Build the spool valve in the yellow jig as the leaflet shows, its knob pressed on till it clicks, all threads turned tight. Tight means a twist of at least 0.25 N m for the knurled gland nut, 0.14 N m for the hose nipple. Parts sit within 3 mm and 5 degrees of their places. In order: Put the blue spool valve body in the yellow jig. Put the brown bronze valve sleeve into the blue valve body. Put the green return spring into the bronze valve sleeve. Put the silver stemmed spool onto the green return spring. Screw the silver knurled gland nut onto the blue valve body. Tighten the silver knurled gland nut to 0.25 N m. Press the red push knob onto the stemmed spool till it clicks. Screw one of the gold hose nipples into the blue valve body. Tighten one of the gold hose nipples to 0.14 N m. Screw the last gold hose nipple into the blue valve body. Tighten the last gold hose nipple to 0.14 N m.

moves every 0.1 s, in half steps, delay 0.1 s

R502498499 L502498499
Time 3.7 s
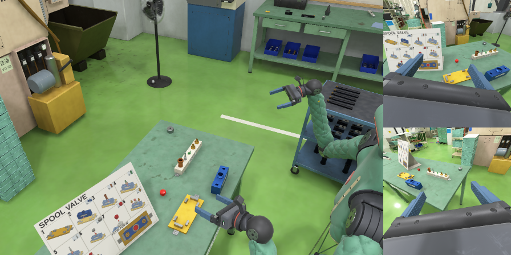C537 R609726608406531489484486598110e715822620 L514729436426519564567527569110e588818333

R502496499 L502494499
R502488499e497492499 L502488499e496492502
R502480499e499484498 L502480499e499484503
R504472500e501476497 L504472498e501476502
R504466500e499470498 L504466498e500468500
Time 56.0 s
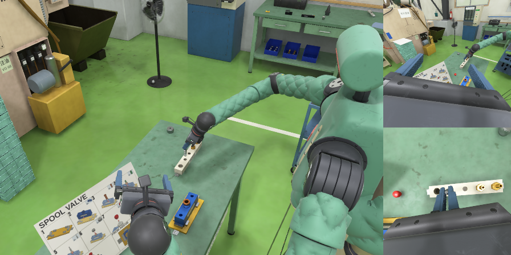C537 R491764555453587515530500595007e616708624 L467654397480519596595527515110e542745307

R516468398500482500500e450512480
R516488394500480500500e446522473
R518494388500478500500e444526468
R519496390500480500500e443526466
R519498390498480501500e440526461
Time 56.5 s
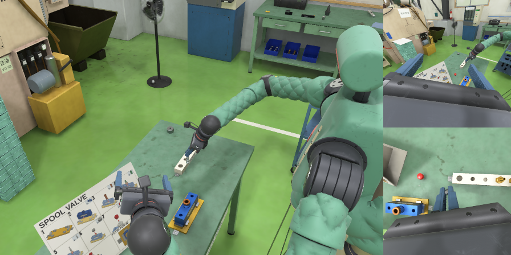C537 R495755525452587506512500599007e600712618 L467654397480519596595527515110e542745307

R517498391498480501500e439526459
R517498391500480500500e435526455
R517498391500480500500e435526450
R518496388500480500500e433526446
R518496397500480500500e438522448
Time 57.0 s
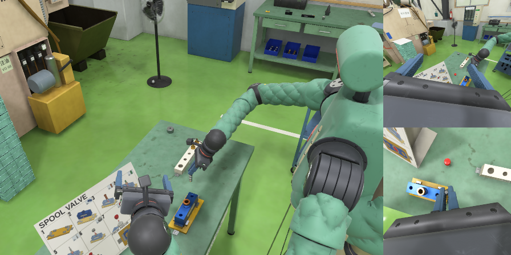C537 R498756498451587498495500600007e587717608 L467654397480519596595527515110e542745307

R517498409498482501500e446520451
R514496435498488501500
R511496459500492500500
R506498481
hold
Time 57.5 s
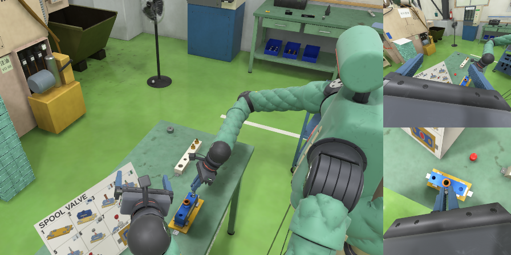C537 R502755477452587491482500598007e575722597 L467654397480519596595527515110e542745307

hold
hold
R503496501
hold
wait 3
R490498498
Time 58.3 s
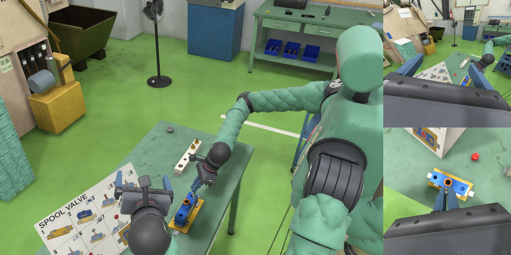C537 R502755476452587491481500598007e574722597 L467654397480519596595527515110e542745307

R476502496
R466508495
R466512495
R480516496
R495518498500500500500
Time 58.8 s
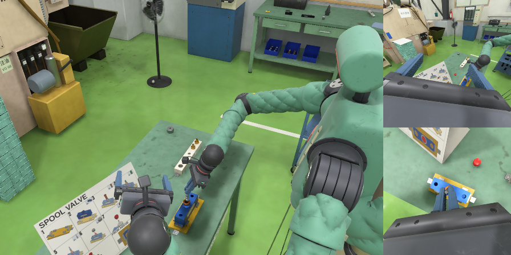C537 R494759474452587491481500598007e571723594 L467654397480519596595527515110e542745307

R503522501
R503526501
R503532501e504510496
R503532501e504508496
R503528501
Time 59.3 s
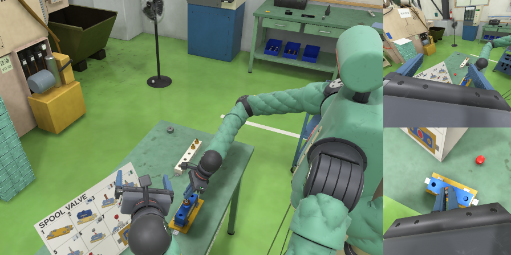C537 R494766474452587491481500598007e573726593 L468654397480519596595527515110e542745307

R503520501
R503508501
hold
hold
hold
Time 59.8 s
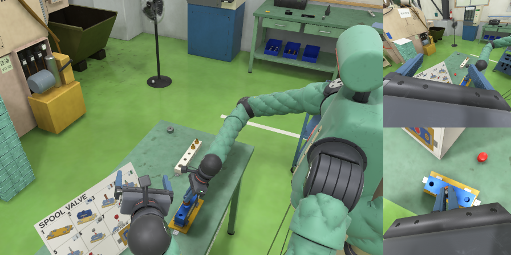C537 R494770474452587491481500598007e574727593 L467654397480519596595527515110e542745307

hold
R503496501500500500521
hold
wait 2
R503492501
R507478501
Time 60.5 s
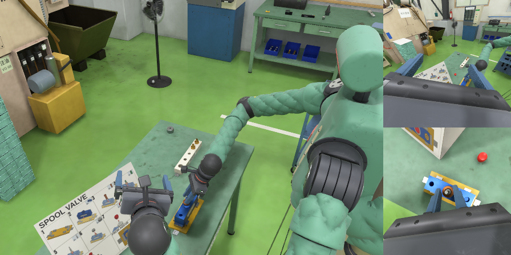C537 R494770474452587491481500598028e574727592 L467654397480519596595527515110e542745307

R512456505
R519430511500498500500
R517434534500490496537
R502464571501482493500e526442561
R490494597503476492500
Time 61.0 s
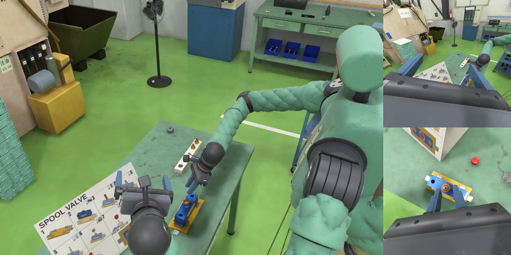C537 R496757479454588489477500597028e575721597 L467654397480519596595527515110e542745307

R483510605503472492500
R481516601502472490500
R481518604504472491500
R483518600504472491500
R481518606504472491500e530456534
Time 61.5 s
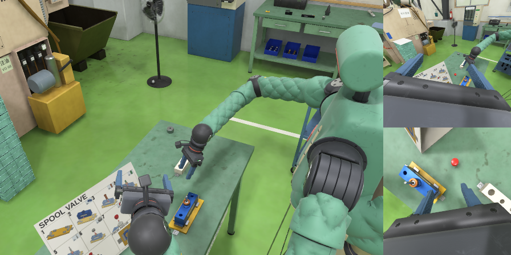C537 R490762510467593481450500587065e590705616 L467654397480519596595527515110e542745307

R481518606505472493500e522458527
R482518603507472492500
R483518605507472492500
R481518606508472494500
R482518603508472494500
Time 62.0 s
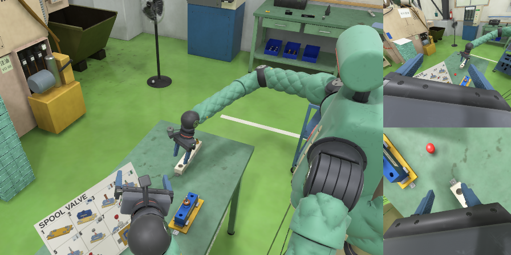C537 R485767536479596479431500572065e596697622 L467654397480519596595527515110e542745307

R481518606508472494500
R483516605509472496500
R481516606509472496500
R481518606509470496500
R480518606509470496500e479490495
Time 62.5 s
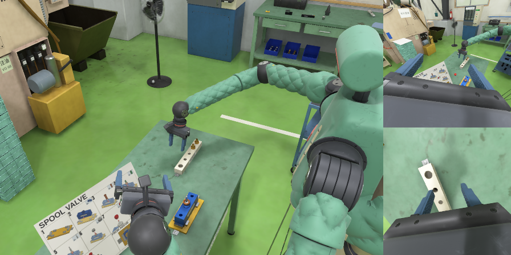C537 R479773567491598483413500549065e599692625 L467654397480519596595527515110e542745307

R480518606510472497500e477488494
R480516606510472497500
R482518607512472496500
R481518606513474498500
R479518609511472499500
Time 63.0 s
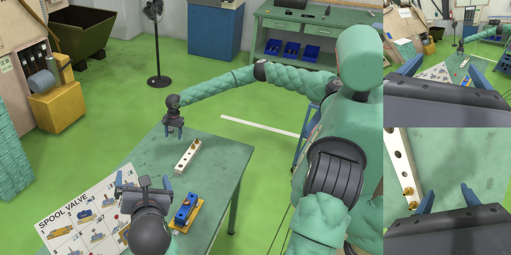C537 R473779596498599490403500524065e595689624 L467654397480519596595527515110e543745307

R481516608511472499500
R481516601511474499500
R481514597512474501500
R484512580510478502500
R490506552505486502500
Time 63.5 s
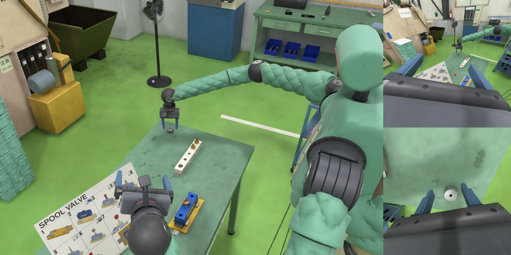C537 R468783621500600498400500501065e590689621 L467654397480519596595527515110e543745307

R496502527503492501500
hold
hold
R503498501
hold
hold
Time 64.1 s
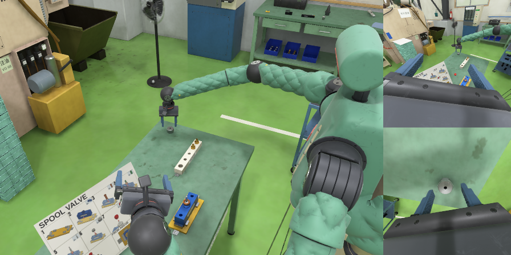C537 R466784626500600500400500496065e588690620 L467654397480519596595527515110e543745307

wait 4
R508506503
R513516503502502499500
R511528504
R505534502
R504532500
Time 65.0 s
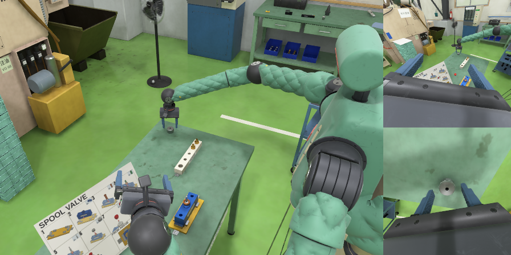C537 R468789627500600500400500497065e588692619 L467654397480519596595527515110e543745307

R504526498
R502512499
hold
hold
R503496501500500500460
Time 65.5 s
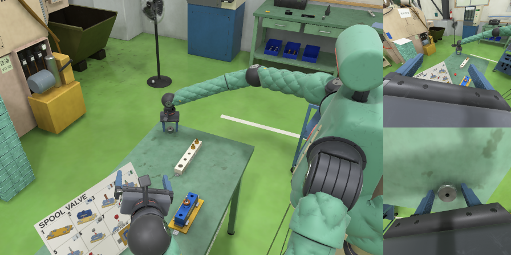C537 R468794627500600500400500497065e587694619 L467654397480519596595527515110e543745307

R503496501500500500460
R503498501500500500460
R503498501498500501460
R503498501498500501490
R503498501500500500490
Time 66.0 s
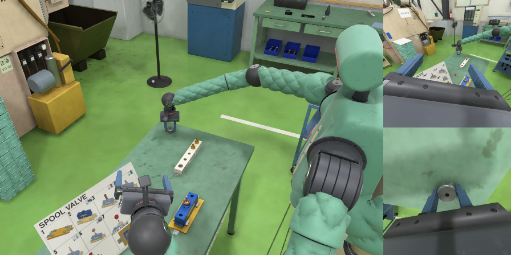C537 R468794627500600500400500497042e587694619 L467654397480519596595527515110e543745307

R503498501501500502490
hold
R503498501500500500500
hold
hold
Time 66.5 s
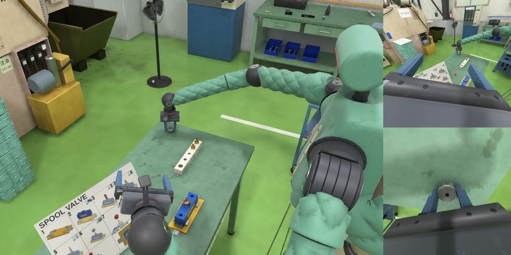C537 R468794627500600500400500497042e587694619 L467654397480519596595527515110e543745307

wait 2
R502484499
R502466499
R503438496
R505414488500498500500
R509400473
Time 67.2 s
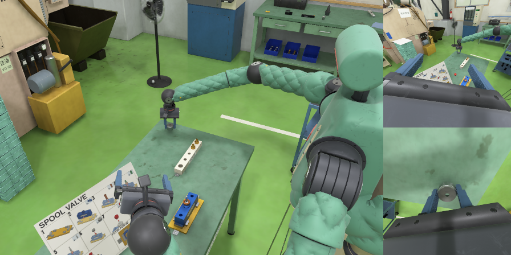C537 R468785626500600500400500497042e589691620 L467654397480519596595527515110e543745307

R511400454500496500500
R512414436499494498500e502466508
R516432420497492499500e496472504
R518452406498492501500
R519468396500492500500
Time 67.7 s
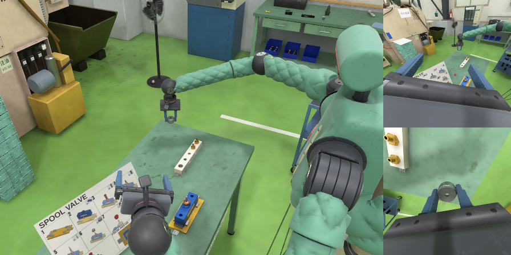C537 R471763610500600500400500492042e593680625 L467654397480519596595527515110e543745307

R519484394499492498500
R519492390499492498500
R521498391500490500500
R520498394498490501500
R520496394497492499500
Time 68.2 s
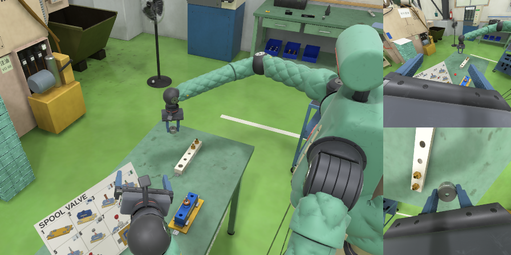C537 R475760581500600501401500484042e592680625 L467654397480519596595527515110e543745307

R520496394500492500500
R520498394500492500500e461506480
R520498394500490500500
R520496394497490499500
R520496394497492499500
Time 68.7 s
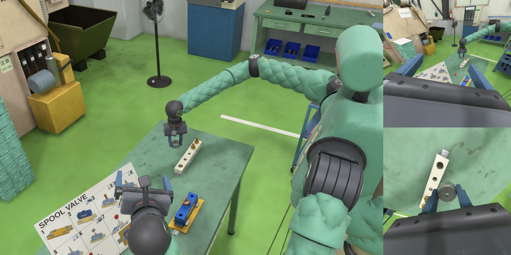C537 R481760548500600500403500475042e582682620 L467654397480519596595527515110e542745307

R519498396500492500500
R520498394500490500500
R521498391500490500500
R521496391500492500500
R520496394500492500500
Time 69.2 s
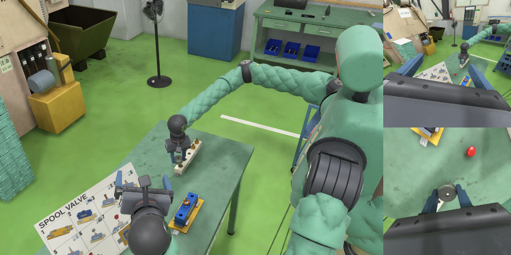C537 R485760519500600501406500467042e570686611 L467654397480519596595527515110e542745307

R521498391498490501500
R520498394498490501500
R519496396500492500500e440512443
R519494403500492500500e442510442
R518496411500492500500e447512444
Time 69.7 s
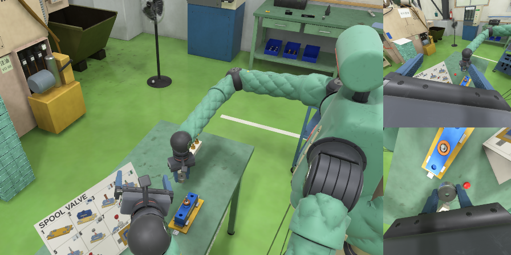C537 R490760490500600501409500459042e555690597 L467654397480519596595527515110e542745307

R514498435
R509496460498498501500
R505496484498498501500
hold
hold
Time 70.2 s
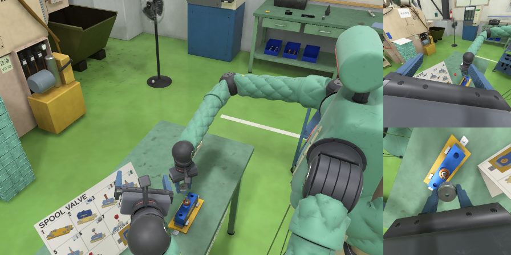C537 R491761480500600500410500457042e550691591 L467654397480519596595527515110e542745307

hold
hold
hold
hold
hold
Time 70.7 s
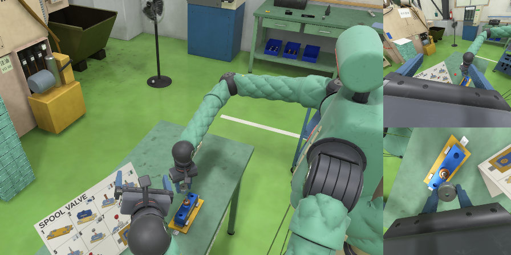C537 R491761480500600500410500457042e550691591 L467654397480519596595527515110e542745307

hold
R510498493
R516500483
R519510475
R518518473
R513524482
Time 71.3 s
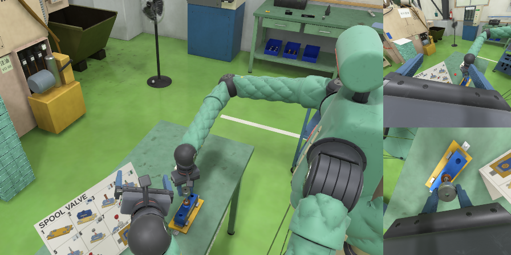C537 R494763476500600500410500457042e549692589 L467654397480519596595527515110e542745307

R507526496
R504524503
R502520504
R503520501
R503522501
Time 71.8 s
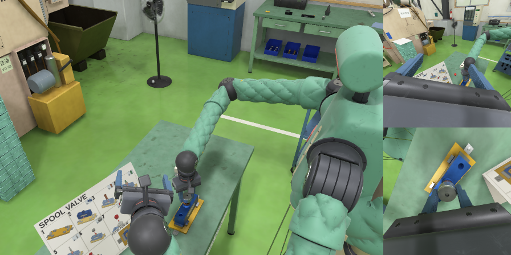C537 R495770475500600500410500457042e549697587 L467654397480519596595527515110e542745307

R503520501
R502514499
R502508499
R503504501
hold
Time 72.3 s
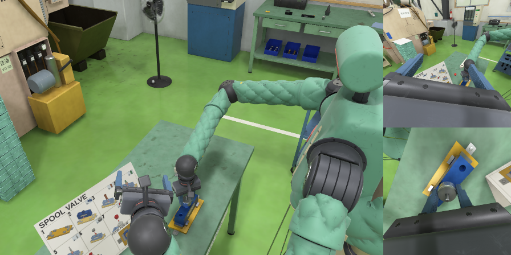C537 R495775474500600500410500457042e549700586 L467654397480519596595527515110e542745307

R503500501
hold
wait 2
R503500501500544500504
R503500501500586500500
R504500503500602500500
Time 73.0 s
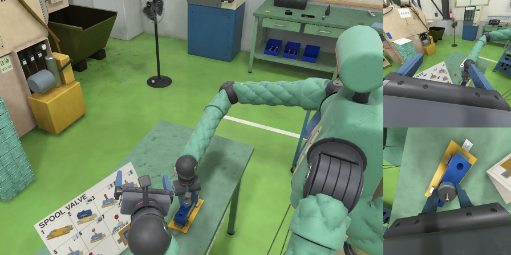C537 R495775474500600500403500477042e550701586 L467654397480519596595527515110e542745307

R504500503500604500500
R504500500500606500500
R504500500500606500500
R504500500500606500500
R504500500500604500500
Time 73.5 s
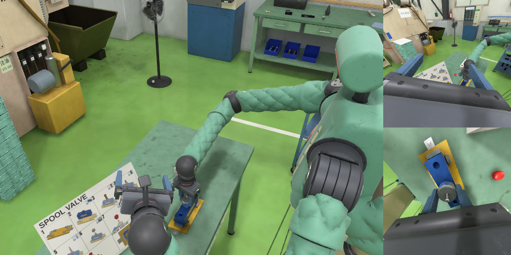C537 R495775475500600501426500567042e555714585 L467654397480519596595527515110e542745307

R504500500500604500500
R504500500500604500500
R504500500500604500500
R504500500498604501500
R504498500498606501500
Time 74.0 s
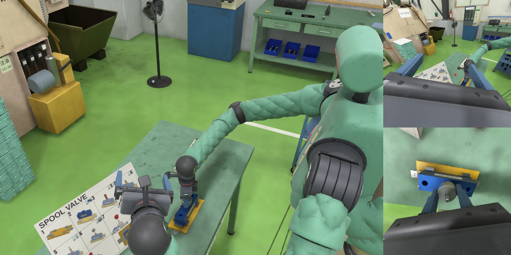C537 R495775475500600501513499599042e562727581 L467654397480519596595527515110e542745307

R504498500499604498500
R504498498499604498500
R502496499500604500500
R502496499500606500500
R502496499498598501500
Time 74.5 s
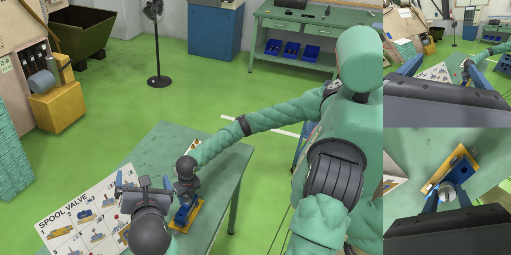C537 R495775475500600501589500545042e570742573 L467654397480519596595527515110e542745307

R502496499498562501500
hold
R503496501500504500500
hold
R503498501500500500510
R503498501500500500509
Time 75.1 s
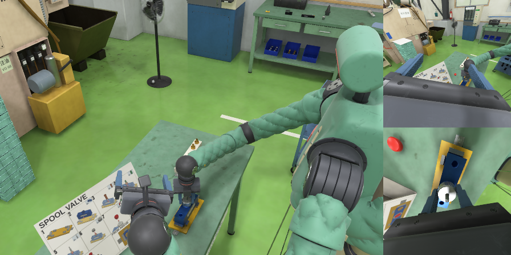C537 R495775475500600501600500509042e574750568 L467654397480519596595527515110e542745307

hold
hold
hold
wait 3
R503496501500494500500
R503496501500454500500
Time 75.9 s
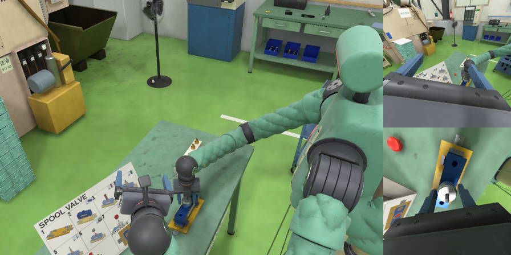C537 R495775475500600501600500510051e574750568 L467654397480519596595527515110e542745307

R503496501498412501500
R501496502498394501500
R503496501500392500500
R503496501500390500500
R503496501500392500500
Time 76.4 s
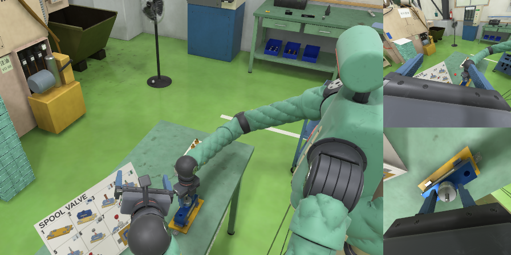C537 R495775475500600501567500575051e567737576 L467654397480519596595527515110e542745307

R503496501498390501500
R504496498498392501500
R503496501500390500500
R503496501500390500500
R503496501500388500500
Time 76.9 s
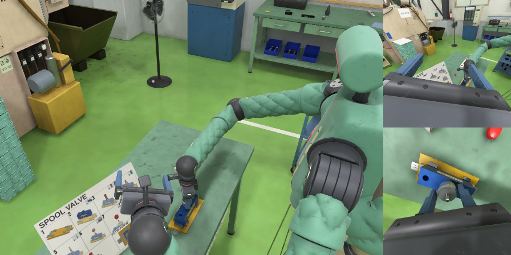C537 R495775474500600501471499596051e559722583 L467654397480519596595527515110e542745307

R503496501500390500500
R501496502500390500500
R503496501499390498500
R503496501499392498500
R503498501498392501500
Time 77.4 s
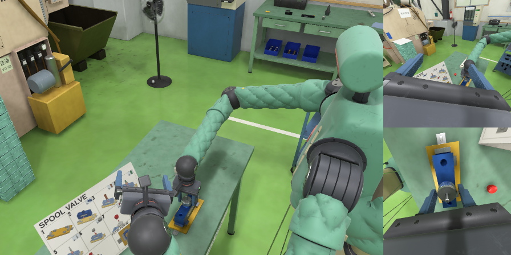C537 R495775475500600501401500513051e551704586 L467654397480519596595527515110e542745307

R503498501498390501500
R503496501500390500500
R503496501500392500500
R504496498500390500500
R503496501500390500500
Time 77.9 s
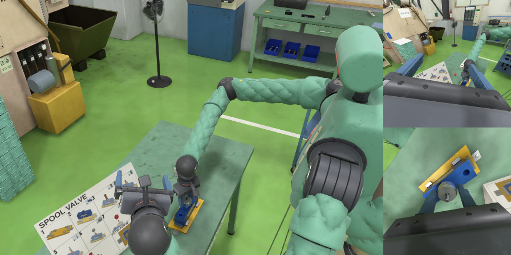C537 R495775475500600500437500422051e546692586 L467654397480519596595527515110e542745307

R503496501500398500500
R503498501500438500500
R503498501500476500500
hold
R503496501500500500485
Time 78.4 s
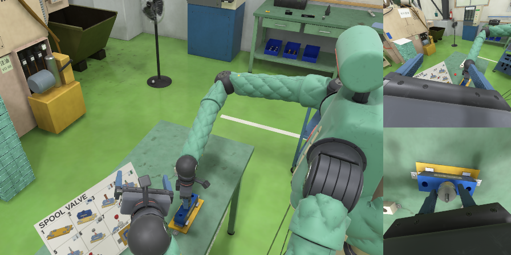C537 R495775474500600501492501400051e544686586 L467654397480519596595527515110e542745307

hold
hold
R503498501
R503498501500508500500
R503498501500544500500
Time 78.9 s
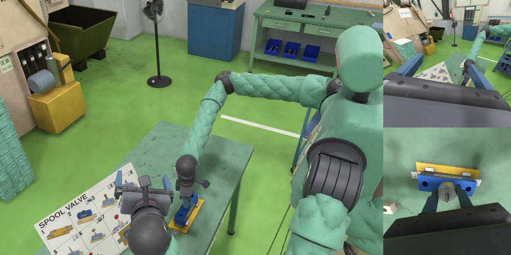C537 R495775475500600501492501400043e544686586 L467654397480519596595527515110e542745307

R503498501500584500500
R503498501500602500500
R503498501500606500500
R503498501500608500500
R503498501500604500500
